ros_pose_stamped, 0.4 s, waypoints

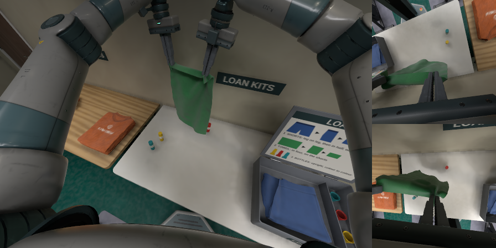R 667 -11 560, 6 14 -99, -39 -91 -15, 4. L 741 158 562, -7 -14 -99, 39 91 -16, 4. Base. Head 7 49. Camera 138 12 820, 65 8 -76, 12 -99 0
right_pose: {position: {x: 0.6670, y: -0.0112, z: 0.5602}, orientation: {x: -0.977, y: 0.200, z: -0.014, w: 0.073}}
right_gripper: {position: 0.0045}
left_pose: {position: {x: 0.7410, y: 0.1576, z: 0.5622}, orientation: {x: -0.202, y: -0.976, z: 0.077, w: 0.018}}
left_gripper: {position: 0.0045}
base: {forward: 0.0000, left: 0.0000, turn_left: 0.000}
head: {pan: 0.121, tilt: 0.851}

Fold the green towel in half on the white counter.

right_pose: {position: {x: 0.6656, y: -0.0133, z: 0.5610}, orientation: {x: -0.977, y: 0.200, z: -0.013, w: 0.073}}
right_gripper: {position: 0.0000}
left_pose: {position: {x: 0.7390, y: 0.1563, z: 0.5633}, orientation: {x: -0.202, y: -0.976, z: 0.077, w: 0.019}}
left_gripper: {position: 0.0000}
base: {forward: -0.0002, left: -0.0001, turn_left: 0.000}
head: {pan: 0.121, tilt: 0.850}
